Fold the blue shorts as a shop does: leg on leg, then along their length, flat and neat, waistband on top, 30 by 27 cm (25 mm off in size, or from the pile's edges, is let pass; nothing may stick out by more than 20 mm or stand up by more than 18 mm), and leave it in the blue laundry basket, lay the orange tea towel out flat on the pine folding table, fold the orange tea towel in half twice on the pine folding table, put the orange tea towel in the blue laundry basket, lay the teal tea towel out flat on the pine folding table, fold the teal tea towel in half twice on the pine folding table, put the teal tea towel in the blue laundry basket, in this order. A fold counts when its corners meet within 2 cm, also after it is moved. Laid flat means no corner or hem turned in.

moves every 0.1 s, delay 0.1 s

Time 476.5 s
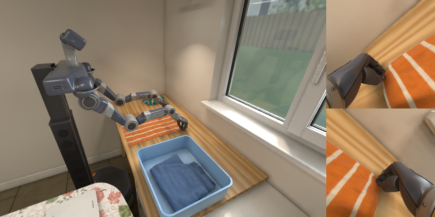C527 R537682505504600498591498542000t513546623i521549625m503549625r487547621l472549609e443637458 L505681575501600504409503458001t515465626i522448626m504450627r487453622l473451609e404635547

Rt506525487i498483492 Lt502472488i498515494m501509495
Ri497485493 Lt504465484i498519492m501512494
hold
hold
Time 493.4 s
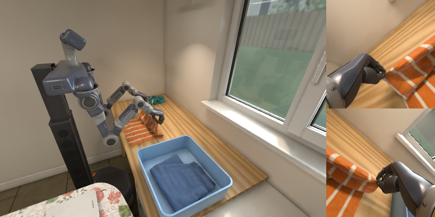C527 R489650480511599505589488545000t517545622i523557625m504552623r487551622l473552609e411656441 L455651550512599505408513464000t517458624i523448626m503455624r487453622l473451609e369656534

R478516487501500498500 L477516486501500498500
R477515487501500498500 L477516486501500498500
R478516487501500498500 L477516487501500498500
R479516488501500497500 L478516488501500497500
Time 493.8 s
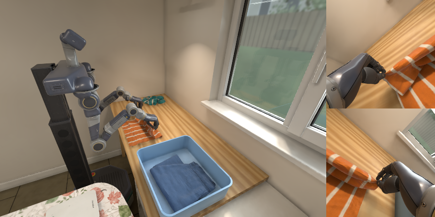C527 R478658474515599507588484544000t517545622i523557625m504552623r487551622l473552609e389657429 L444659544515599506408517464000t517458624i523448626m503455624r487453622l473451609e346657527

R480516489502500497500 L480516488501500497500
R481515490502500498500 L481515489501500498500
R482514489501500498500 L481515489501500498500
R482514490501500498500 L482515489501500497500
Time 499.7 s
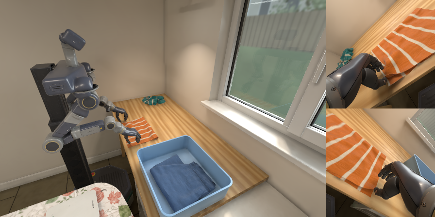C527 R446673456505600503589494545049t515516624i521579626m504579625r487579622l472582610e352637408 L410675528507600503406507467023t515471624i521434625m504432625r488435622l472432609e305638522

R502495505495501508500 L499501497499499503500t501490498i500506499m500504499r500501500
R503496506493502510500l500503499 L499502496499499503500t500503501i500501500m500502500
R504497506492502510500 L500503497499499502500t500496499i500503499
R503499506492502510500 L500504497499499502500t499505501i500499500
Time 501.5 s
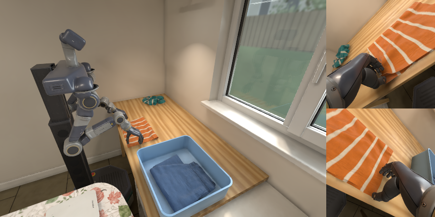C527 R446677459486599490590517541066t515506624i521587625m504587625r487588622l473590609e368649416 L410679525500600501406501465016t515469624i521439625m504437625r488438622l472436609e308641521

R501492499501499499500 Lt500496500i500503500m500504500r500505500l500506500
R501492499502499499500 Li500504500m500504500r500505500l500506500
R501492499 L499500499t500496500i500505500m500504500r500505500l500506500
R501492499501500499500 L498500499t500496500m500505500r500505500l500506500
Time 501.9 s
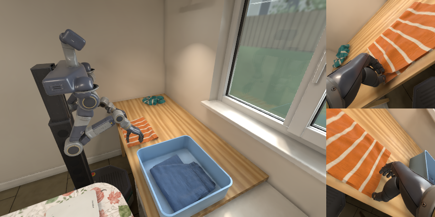C527 R447673459487599492589515543066t515506624i521587625m504587625r487588622l473590609e369650417 L409679525500600501406501465007t515464624i521444625m504442625r488444622l472443610e307640521

R501492500501499498500 Lt500496500i500504500m500505500r500505500l500506500
R500492500501499499500 L499500499499500500500t500496500i500505500m500505500r500505500l501505500
R501492500502500499500 L499500499t500495500i500505500m500505500r500505500
R501492499502500499500 Lt500495500i500506498m500505500
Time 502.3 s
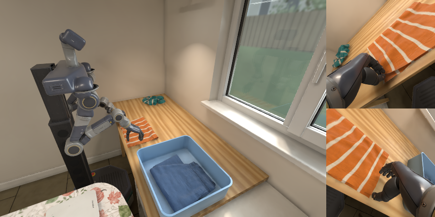C527 R448670459489599494589512544066t515506624i521587625m504587625r487588622l473590609e369650417 L409679525500600500406500465000t515461625i521448626m504448625r488450622l472450610e307640521

R500493499501499499500 L498499500t500493499m500505500
R500495500 Lt500493499
R500498500 Lt502486495i499507498m500503498
L500500500t503475489i498513495m501506496
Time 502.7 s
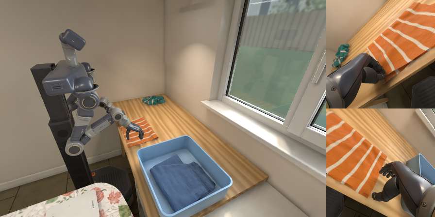C527 R448667459491599495589511545066t515506624i521587625m504587625r487588622l473590609e370650418 L408679525500600500406500465000t514461626i522450625m504451626r488453622l473451610e306639521

Lt504467483i497518492m501509494
Lt504471485m501509495
Lt505474487m501507496
hold
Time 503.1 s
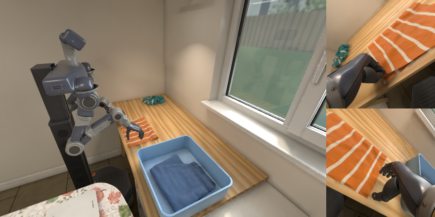C527 R448667459491599495589511545066t515506624i521587625m504587625r487588622l473590609e370650418 L408679525500600500406500465000t513452622i522451625m503453625r488453622l473451610e306639521

hold
L498498500501500499500
L496496500501500498500
L495496499501500497500
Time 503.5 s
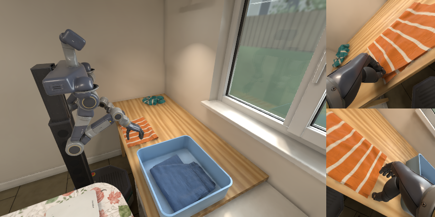C527 R448667459491599495589511545066t515506624i521587625m504587625r487588622l473590609e370650418 L408678525501600501406501465000t514452623i523451625m504452625r488453622l473451610e304638521

L494497500501500497500
L494499499501500497500
L495500499501500498500
L495501499501500498500
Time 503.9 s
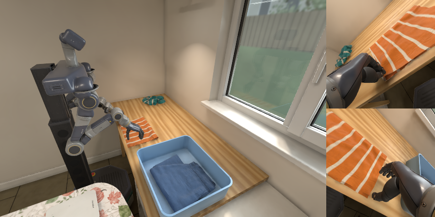C527 R448667459491599495589511545066t515506624i521587625m504587625r487588622l473590609e370650418 L406677525506600502407506465000t514452623i523451625m504452625r488453622l473451610e300633521

L494502500501500497500
Lt501505502i498499500m500498500r500497500l500498500
L498500500l500496500
Lt502500500i498503499m500499500r500497500
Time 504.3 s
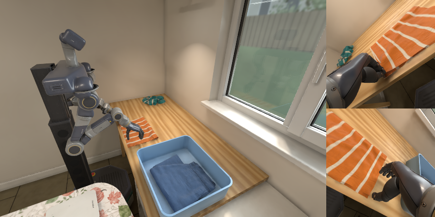C527 R448667459491599495589511545066t515506624i521587625m504587625r487588622l473590609e370650418 L404678525509600503407509465000t514453623i522448626m504451625r488451622l473450610e297630521

Lt501496498
Lt501500499i500504499m500499500
Lt501502500i500503499
hold
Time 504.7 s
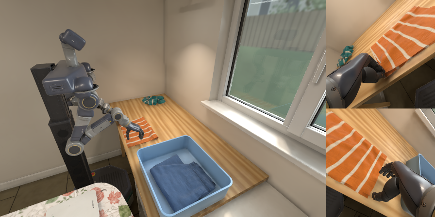C527 R448667459491599495589511545066t515506624i521587625m504587625r487588622l473590609e370650418 L404678525508600503407509465000t514454623i521447626m504450625r488449622l473447610e297630521

Li500502499
Lt500500499
Lm499499501
hold
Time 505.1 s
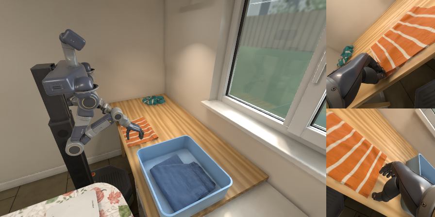C527 R448667459491599495589511545066t515506624i521587625m504587625r487588622l473590609e370650418 L404678525508600503407509465000t513457623i522450625m504450625r488449622l473447610e297630521

Lt501498499i501497501
L499497500500500501500t501500500i501496501m500498500r500498500l499498500
L498492502500500502500t501509501i501493501m500491501r500493500l500495500
L499488504499500502500t501518501i502483501m499486500r500488500l499485500
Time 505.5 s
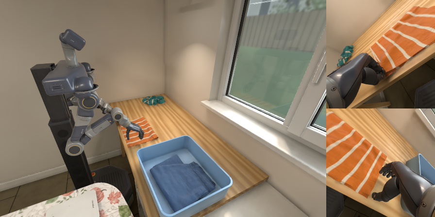C527 R448667459491599495589511545066t515506624i521587625m504587625r487588622l473590609e370650418 L404677525507600503407508465000t513458623i522450626m503448626r488448622l472446610e297630521

L501486506498500503500t501519501i501479501m501486500r500484500l500485500
L503485509498500505500i500484500m501489499r500489500l500491500
L505485511498500505500t501505500i499492499r500492500l501494499
L507486513498500505500i499498499
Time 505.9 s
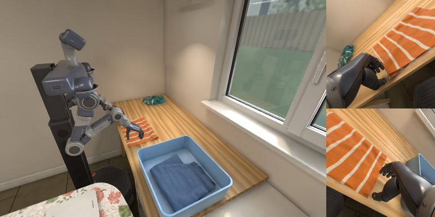C527 R448667459491599495589511545066t515506624i521587625m504587625r487588622l473590609e370650418 L404671528502600500406502465030t513477624i523431627m503432626r488433622l472432610e303637522

L509487514499500505500i499500499
L509490514499500504500
L510492514498500503500
L507495510499500502500t500499500
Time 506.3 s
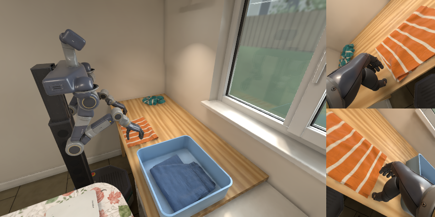C527 R448667459491599495589511545066t515506624i521587625m504587625r487588622l473590609e370650418 L408666534495600498406495465032t514477624i522430626m504430625r488430622l473429609e318647521

Li499501500
hold
hold
hold
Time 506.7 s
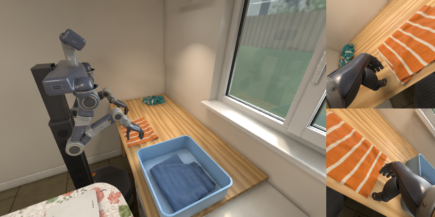C527 R448667459491599495589511545066t515506624i521587625m504587625r487588622l473590609e370650418 L409665536494600498407493465031t514476624i521431626m504430625r488430622l473429609e320649521

R501500501t500502500i500499500m500499500r500499500l500499501 L502500500i500502500m500501500r500501500l500501500
R509500506501500499500t500510500i500491500m500491500r500491500l500489501 L514501498t501492501i500510500m500509500r500510500l500509500
R518500511502499499500t500513500i500488500m500488500r500488500l500486500 L526502497499500499500t501489501i500511500m500512500r500512500l500511500
R522502513503498499500t500512500i500488500m500488500r500488500 L532502497499500498500t500489500i500507500m501507500r500506500l500507500
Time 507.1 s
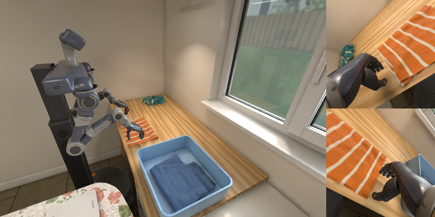C527 R451667460491600496589509545056t515511624i521582626m504583625r487583622l473583610e374652420 L413665535494600498406494465022t515473625i521436626m503435626r488435622l473433609e327652523

R522502513503499498500t500510500i500488500m500488500r500488500l500491499 L532503497t500494500i500504500m501505500r500504500l500504500
R521502513502499498500t500509500i500487500m500488500r500487500l500488500 L531504496499500498500t500497499i500503499
R521502514502499498500t500509500i500487500m500488500r500487500l500488500 L530504496t501494498i500505498m500503499
R521502514502499498500t500510500i500488500m500488500r500489500l500489500 L531504496499500498500t500499500i500501500m500501500
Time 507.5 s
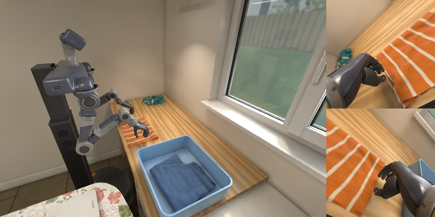C527 R461669466493600500588506547028t515524624i521567626m504567625r487567622l473568609e383656426 L428667533496600496406495465007t515464624i521443625m504442626r488441622l472439609e341656527

R521503513t500510500i500494500m500495500l500495500 L531505496
R521504513501500499500t500504500i500496500m500496500l500497500 L530505496i500498501
R520505513t500504500m500498500 L530506497
R520505513t500502499i500497499l500499500 L530506497
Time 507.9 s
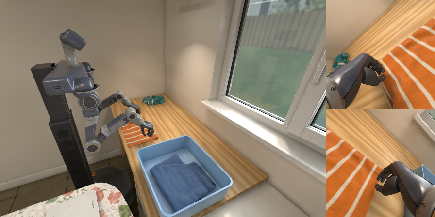C527 R470670472495600501588504548011t515534625i521558626m504559625r487558622l473561609e390657429 L440669532497600495406496465006t515463624i521443626m504443626r488442622l472440609e351657529

R520505513t500507498i500496498m500497499 L530507496
R520506513t500502500i500501500m500499500 L530508496
R519506512i500502501 L528508496
R512504508m500501500 L516504498
